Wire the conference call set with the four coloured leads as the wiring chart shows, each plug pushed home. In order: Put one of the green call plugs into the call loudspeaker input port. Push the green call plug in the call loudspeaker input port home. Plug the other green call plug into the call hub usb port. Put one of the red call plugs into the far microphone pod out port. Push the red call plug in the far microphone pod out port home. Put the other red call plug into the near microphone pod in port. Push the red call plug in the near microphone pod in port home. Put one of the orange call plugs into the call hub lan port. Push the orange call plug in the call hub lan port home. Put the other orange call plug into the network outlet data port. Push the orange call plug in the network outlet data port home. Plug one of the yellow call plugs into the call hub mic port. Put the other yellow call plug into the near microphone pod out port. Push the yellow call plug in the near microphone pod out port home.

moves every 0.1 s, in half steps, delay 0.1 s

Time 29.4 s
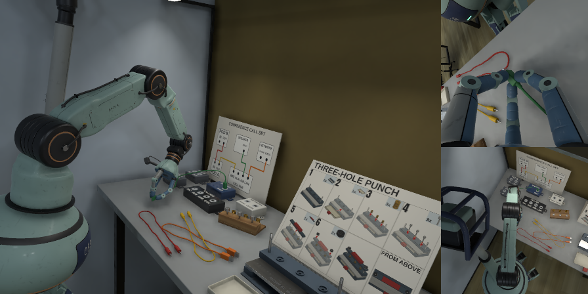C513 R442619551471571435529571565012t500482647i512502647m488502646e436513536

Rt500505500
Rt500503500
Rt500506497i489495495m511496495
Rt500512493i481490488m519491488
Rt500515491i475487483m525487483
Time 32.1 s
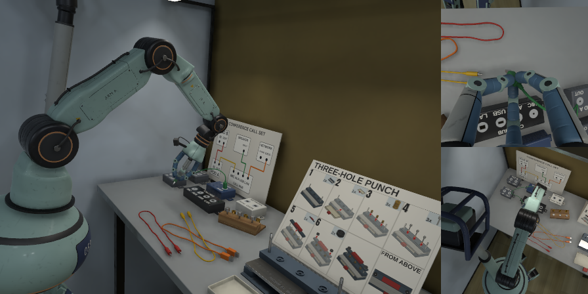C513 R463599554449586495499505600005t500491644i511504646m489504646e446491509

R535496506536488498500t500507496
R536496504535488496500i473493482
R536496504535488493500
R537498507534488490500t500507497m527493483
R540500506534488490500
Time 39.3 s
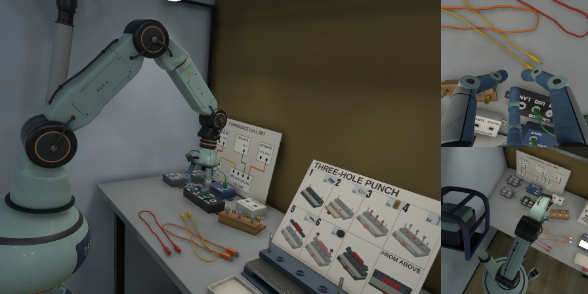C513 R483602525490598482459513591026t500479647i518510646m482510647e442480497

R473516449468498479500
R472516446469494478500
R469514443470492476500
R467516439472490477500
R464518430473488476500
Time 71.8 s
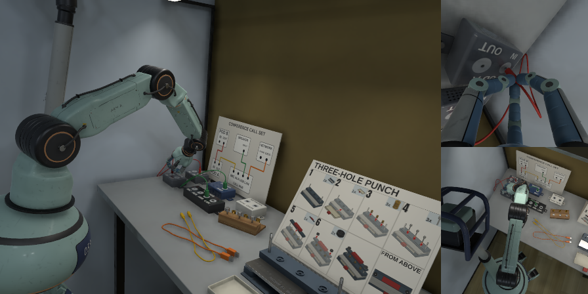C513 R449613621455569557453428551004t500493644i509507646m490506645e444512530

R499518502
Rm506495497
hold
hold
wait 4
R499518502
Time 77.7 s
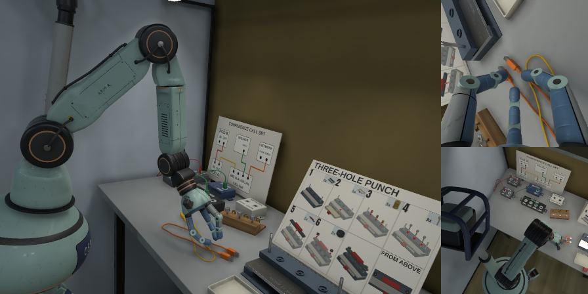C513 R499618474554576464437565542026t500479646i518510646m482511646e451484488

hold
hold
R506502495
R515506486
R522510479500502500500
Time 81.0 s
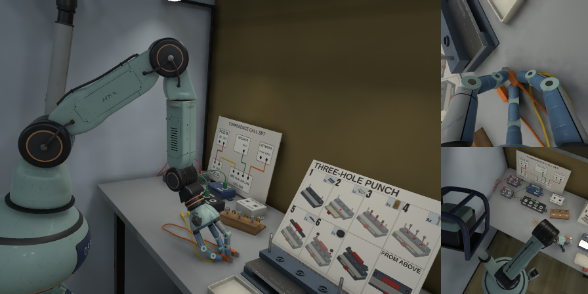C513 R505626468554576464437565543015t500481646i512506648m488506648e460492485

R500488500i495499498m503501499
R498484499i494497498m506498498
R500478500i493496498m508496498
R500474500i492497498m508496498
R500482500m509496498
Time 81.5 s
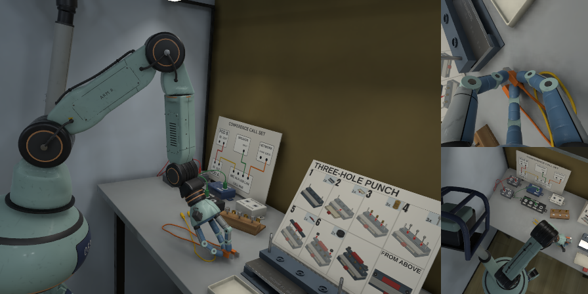C513 R505622468554576464437565543014t500481646i512505648m488506649e457489484

Ri491498498
hold
hold
Rt500505500i494499497m507498497
hold
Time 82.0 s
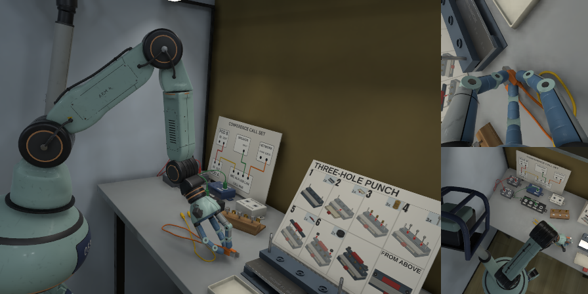C513 R505620468553576464437565543013t500481646i511504650m488505650e456487484

Rt500505500i494499497m508498497
Rt500501500i493498497m509498496
Rt500503500i497502497m503501496
Rm504502496
Ri496502496m504502496
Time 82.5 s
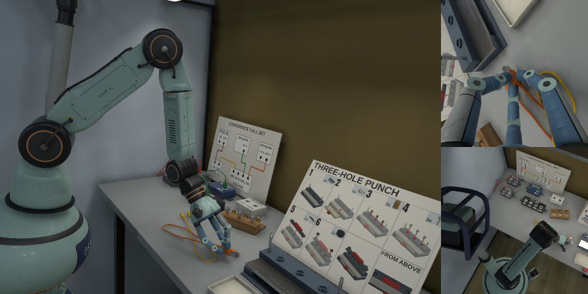C513 R505620468553576464437565543010t500488646i512505648m488505648e456487484

Rm505501496
Rt500501500i495500497
Rt500502499i494499497m505498497
Rt500507497i488494494m511494495
Rt500513493i481489489m519489490
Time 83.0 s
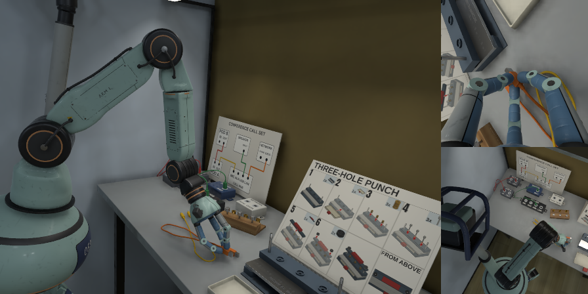C513 R505620468553576464437565543009t500490646i512507646m488507646e456487484

Rt500516490i476487484m524487485
hold
Rt500513492
Rm523489484
hold
Ri476489484
hold
R500490500
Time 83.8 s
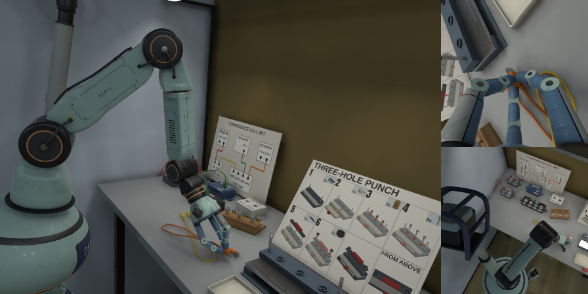C513 R505620468553576464437565543005t500493644i511505646m489505646e456487484

R500476500502500497500t500512493i476490484m524490484
R497454500500500493500
R493434503495500489500
R490416507493500485500
R486402509491500481500
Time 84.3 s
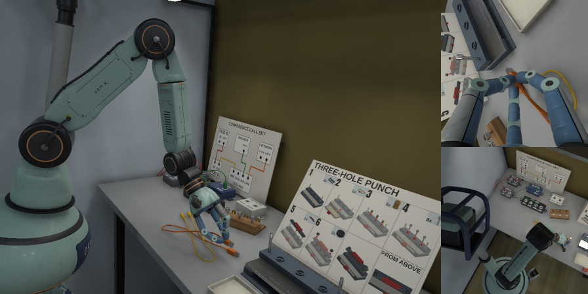C513 R505608468558572463441569542004t500493644i511505646m489505646e446478482

R482396512488502482500
R482396512488502482500
R482396512490502480500
R479396512491504479500t500511494i475491484m525491484
R478396514492506480500
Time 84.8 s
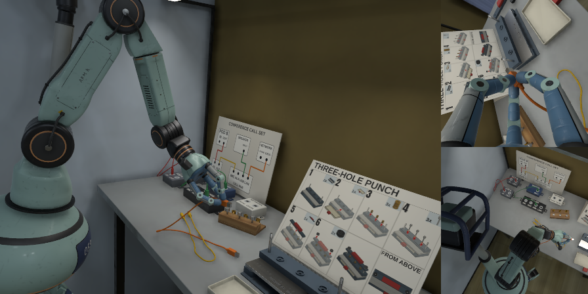C513 R500580471570557456455582536004t500493644i511505646m489505646e424464478

R479396515494508481500
R479396515496508482500
R477396515499510484500
R476396517503512485500
R476398517506514485500
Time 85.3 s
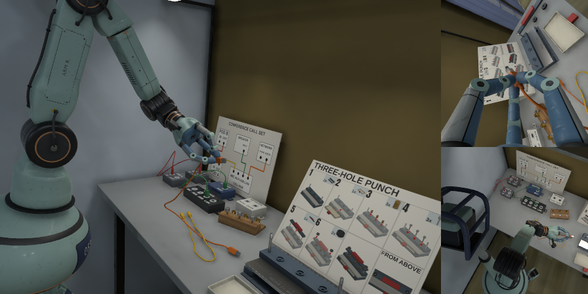C513 R495553475574544450470589535004t500493644i511505646m489505646e407458470

R476398517511514488500
R477398518516514492500i474491483m526491483
R474396519519514494500
R473396520524514498500
R472398525528510503500
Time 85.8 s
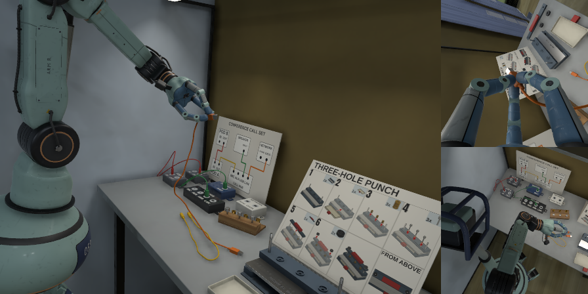C513 R487525479572544446484586549004t500494644i511505646m489506646e393456455

R471400531531506505500
R468408538533500509500t500510495i474492484
R466414547532492513500
R466428554528486515500
R464442563526482519500
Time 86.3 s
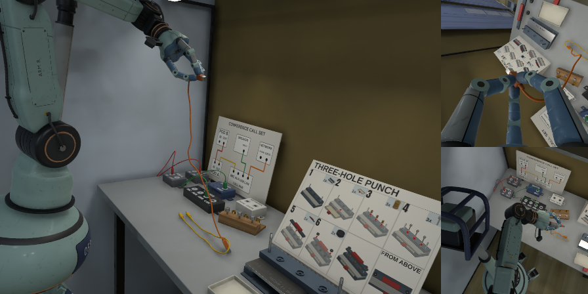C513 R477498491566565462478565573005t500494645i511506646m490506646e387458443

R471462558520482517500
R480478545512486514500
R490490527507492507500
hold
Rt500508495i473492483m526491483
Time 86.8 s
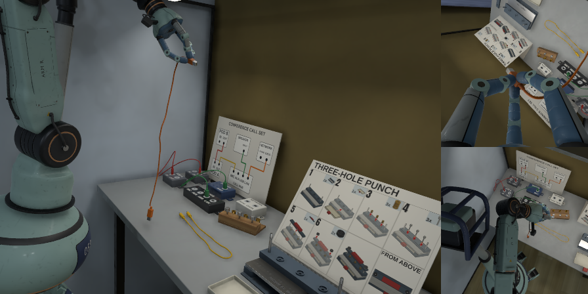C513 R471491502561576479463552577005t500494645i511506646m490506646e389458442

hold
hold
hold
hold
hold
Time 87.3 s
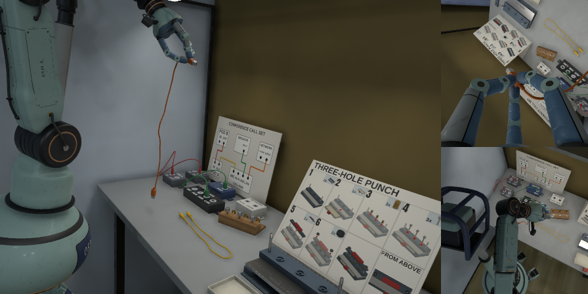C513 R471491503561576479462551577005t500494644i511506646m490506646e389458442

hold
hold
hold
hold
Rt500507496i473492482
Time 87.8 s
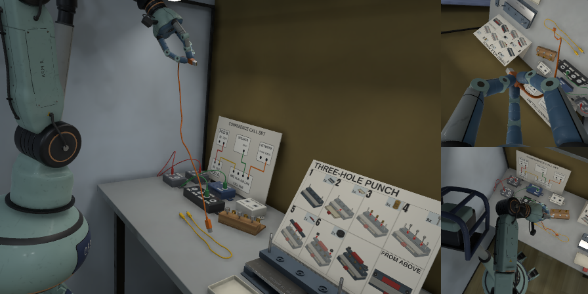C513 R471491503561576479462551577005t500494644i511506646m490506646e389458442

hold
hold
Rm526492482
hold
Ri472493482
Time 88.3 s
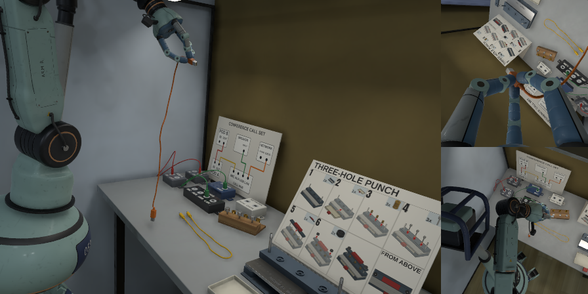C513 R471491503561576479462551577005t500493644i511506646m490506646e389458442

Rt500507497
hold
Rt500506497
hold
hold
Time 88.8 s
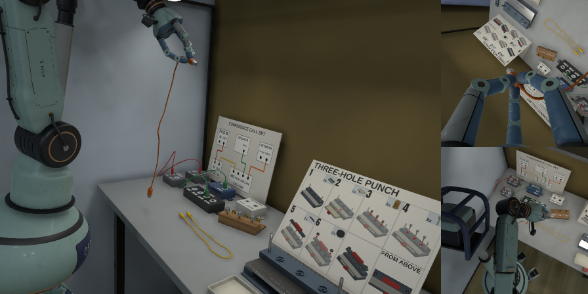C513 R471491503561576479462551577005t500493645i511506646m489506646e389458442

hold
hold
hold
hold
Rm527492482
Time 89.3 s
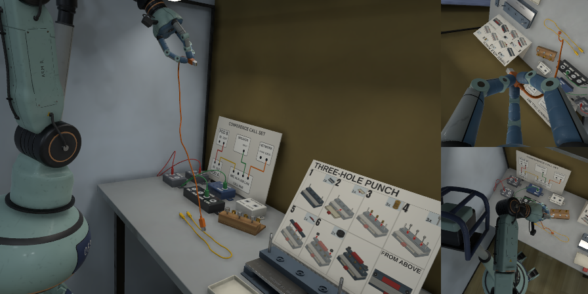C513 R471491503561576479462551577005t500493645i511506646m489506646e389458442

hold
hold
Rt500505497
hold
hold
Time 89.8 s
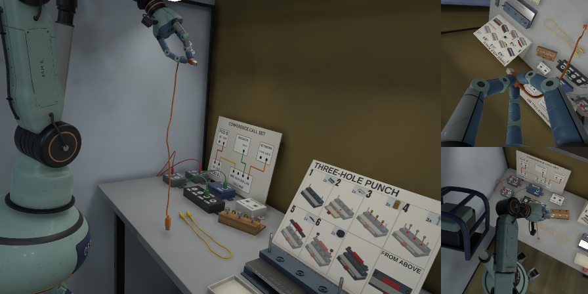C513 R471491503561576479462551577005t500493645i511506646m489506646e389458442

hold
hold
Ri472493481
Rt500505498
hold
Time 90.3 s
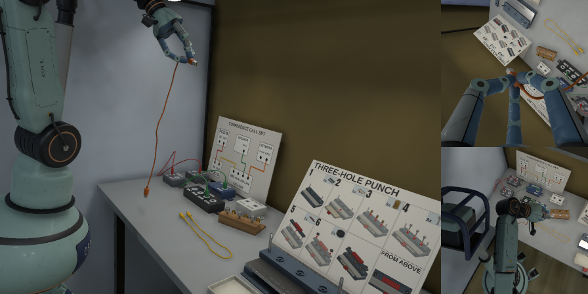C513 R471491503561576479462551577005t500493645i511506646m489506646e389458442

hold
hold
hold
hold
Rm528493482
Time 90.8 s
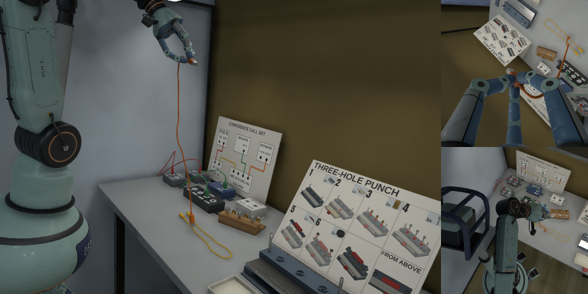C513 R471491503561576479462551577005t500493645i511506646m489506646e389458442

hold
hold
hold
Rt500504498
hold
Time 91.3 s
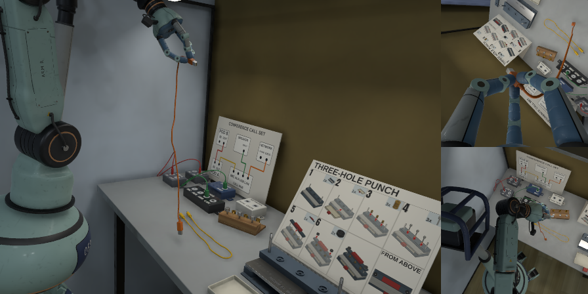C513 R471491503561576479462551577005t500493645i511506646m489506646e389458442

hold
hold
hold
hold
hold
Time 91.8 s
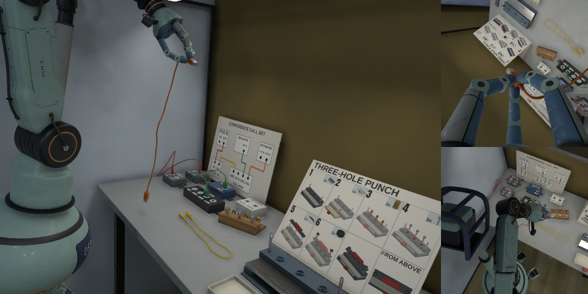C513 R471491503561576479462551577005t500493645i511506646m489506646e389458442

hold
hold
hold
hold
hold
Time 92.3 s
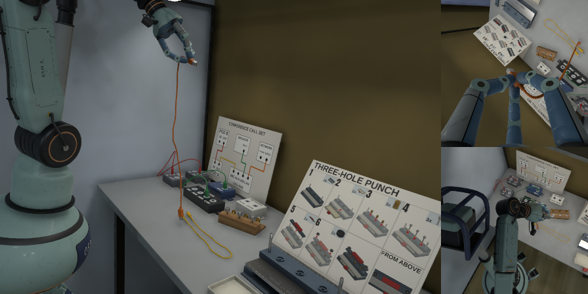C513 R471491503561576479462551577005t500493645i511506646m489506646e389458442

hold
hold
hold
hold
hold
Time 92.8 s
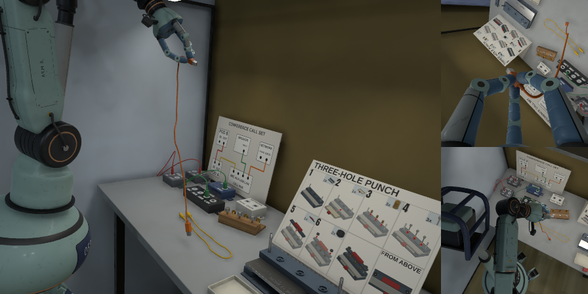C513 R471491503561576479462551577005t500493645i511506646m489506646e389458442

hold
hold
hold
hold
hold
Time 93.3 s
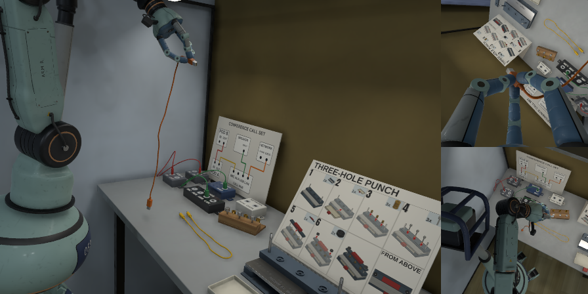C513 R471491503561576479462551577005t500493645i511506646m489506646e389458442

hold
hold
hold
hold
hold
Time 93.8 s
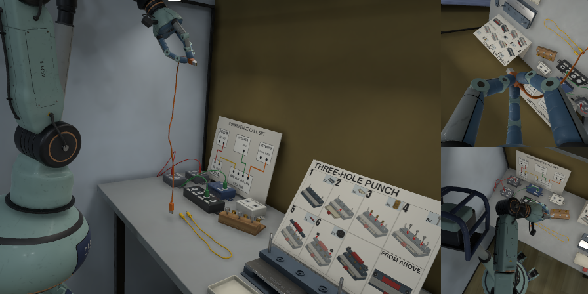C513 R471491503561576479462551577005t500493645i511506646m489506646e389458442

hold
hold
hold
hold
R492504511499494502500
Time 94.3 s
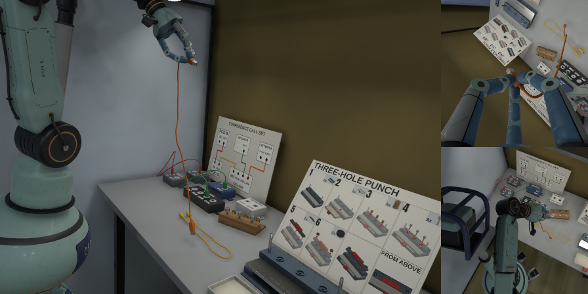C513 R471491503561576479462551577005t500493645i511506646m489506646e389458442

R482512522498488503500
R473520535498484506500
R466524544499478512500
R460532555500472517500
R459542564500472520500
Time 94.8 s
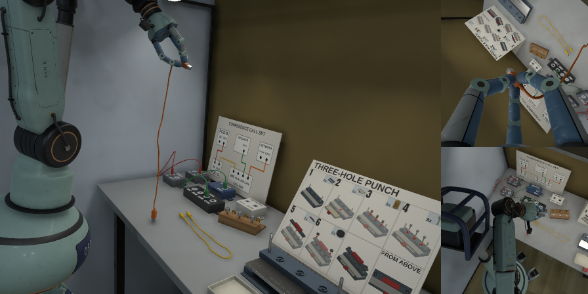C513 R466495510560579485451550571005t500493645i511506646m489506646e391458442

R463552569499474526500
R471558571496476529500
R482568573497480532500
R490576572498484533500
R499580566498488533500
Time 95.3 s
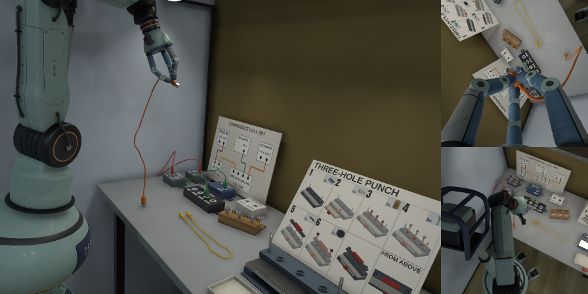C513 R456512531539592495424535555005t500493645i511506646m489506646e398457456

R507586562500490534500
R519588556503494537500
R528592547506500536500
R538594537509504536500
R542592528511506533500t500503498
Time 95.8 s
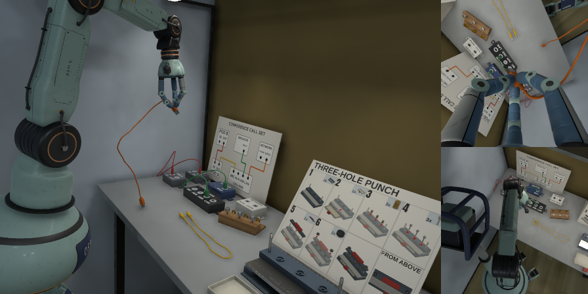C513 R459536546506600498414506551005t500493645i511506646m489506646e410459477

R549590518513510529500
R553592511516514529500
R559592508519516526500
R560590502518518523500
R561588494520520520500
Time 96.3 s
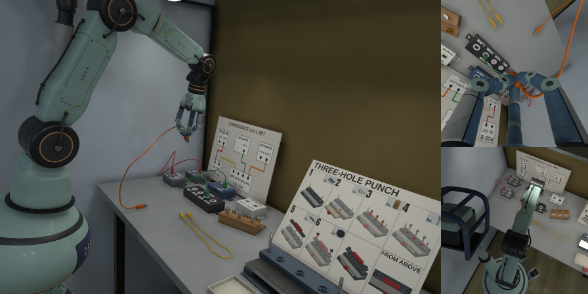C513 R470559550481598511422478558005t500493645i511506646m489506646e424466487

R564586489520522517500
R565584485519522514500m528493481
R564584487519522511500
R560588492517522510500
R554590497514518508500
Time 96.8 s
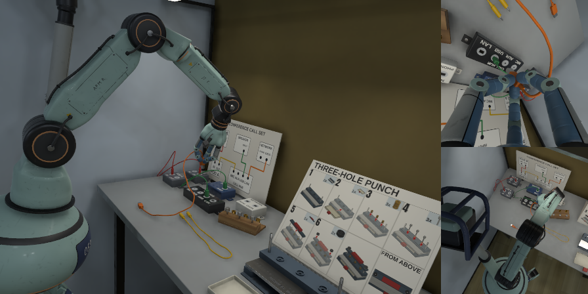C513 R487582549470590533440455566005t500493645i511506646m489506646e444479490

R545596505513516507500
R532594511513512507500
R517576507508508506500
R506550502502506504500
R500524500
